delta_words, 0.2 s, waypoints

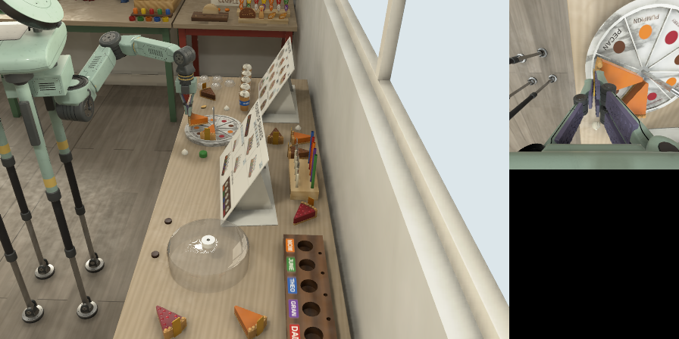R -268 943 1810, 0 100 1, 100 0 -3, 2. Base. Camera 1045, 1 57 82, 100 -2 0

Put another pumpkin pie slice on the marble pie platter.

R down 13 near 1 tipaway 0 close 1
